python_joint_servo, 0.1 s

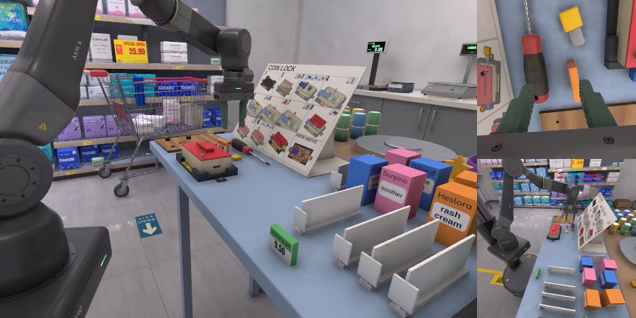R joints -48 38 69 0 73 -63, 477 371 91, 0 0 -100, -93 -37 0, 48. Torso joints 378. Base. Camera 370 -440 266, 14 93 -33, 99 -14 3
arm.servo_j([-0.844, 0.660, 1.211, -0.001, 1.274, -1.104])
arm.gripper.move(0.048)
torso.move(0.378)
base.move(0.000, 0.000, 0.000)

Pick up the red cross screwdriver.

arm.servo_j([-0.847, 0.728, 1.111, 0.005, 1.302, -1.112])
